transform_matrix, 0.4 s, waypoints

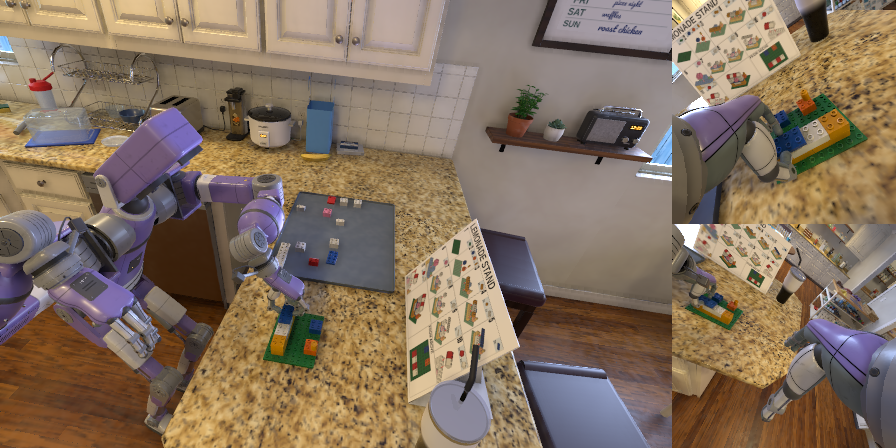R 382 -334 245, 0 0 -100, 100 0 0, 96, tips 15 -12 123, 21 106 124, 4 106 125, -13 107 122. L 575 -55 46, 0 -8 -100, -99 -14 1, 18, tips 17 -24 107, 17 -69 108, 6 -45 63, -10 -42 56. Base. Camera 811 -610 782, -18 79 -58, 96 27 8
right matrix: 0.000 1.000 0.001 0.382 1.000 0.000 0.000 -0.334 0.000 0.001 -1.000 0.245; gripper: 0.096; thumb: 0.015 -0.012 0.123; index: 0.021 0.106 0.124; middle: 0.004 0.106 0.125; ring: -0.013 0.107 0.122
left matrix: 0.136 -0.991 0.004 0.575 -0.987 -0.136 -0.084 -0.055 0.084 0.007 -0.996 0.046; gripper: 0.018; thumb: 0.017 -0.024 0.107; index: 0.017 -0.069 0.108; middle: 0.006 -0.045 0.063; ring: -0.010 -0.042 0.056
base: 0.000 0.000 0.000

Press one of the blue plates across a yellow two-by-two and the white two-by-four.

right matrix: 0.000 1.000 0.001 0.381 1.000 0.000 0.000 -0.334 0.000 0.001 -1.000 0.245
left matrix: 0.137 -0.991 -0.005 0.575 -0.991 -0.137 0.001 -0.055 -0.002 0.005 -1.000 0.060; gripper: 0.022; thumb: 0.017 -0.022 0.107; index: 0.016 -0.073 0.108; middle: 0.006 -0.045 0.069; ring: -0.010 -0.041 0.061
